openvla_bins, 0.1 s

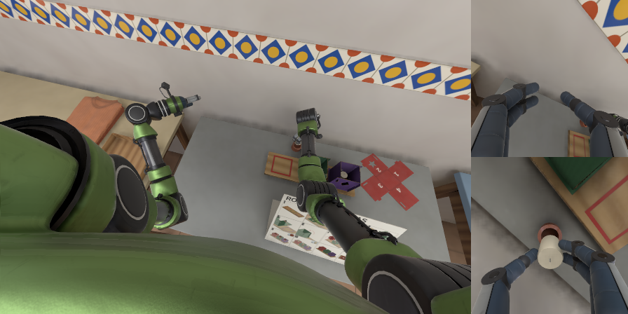R 355 -101 957, 0 45 90, -80 54 -27, 30, tips 0 -25 145, 12 22 146, -12 24 146. L -183 -245 759, 41 -42 81, 85 -13 -51, 33, tips 0 26 145, 12 -24 146, -12 -24 146. Base. Camera 908, 0 -44 -90

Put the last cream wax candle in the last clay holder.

128 131 133 128 128 128 31 128 128 128 128 128 128 128 128 128 128 128 128 128 128 128 66 128 128 128 128 128 128 128 128 128 128 128 128
